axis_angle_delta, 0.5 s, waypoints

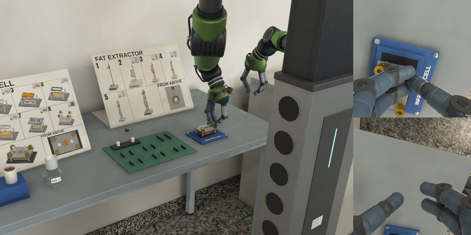R 388 -289 142, 0 0 -100, -95 -32 0, 20, tips 0 -19 146, 12 18 146, -12 18 146. L 358 -75 58, 1 0 -100, -99 -14 -1, 0, tips 0 3 143, 12 -5 145, -12 -6 145. Base. Camera -678 854 681, 75 -53 -40, -57 -82 2

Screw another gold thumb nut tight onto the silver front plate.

right position: 0.0 0.0 0.0; rotation: -0.44 0.90 0.01 0.1; gripper: 2.0; thumb: 0.0 0.0 0.0; index: 0.0 0.1 0.0; middle: 0.0 0.0 0.0
left position: 0.3 0.4 -0.3; rotation: 0.00 0.00 -1.00 73.4; gripper: 0.0; thumb: 0.0 -0.4 -0.1; index: 0.0 0.2 -0.1; middle: 0.0 0.4 -0.2
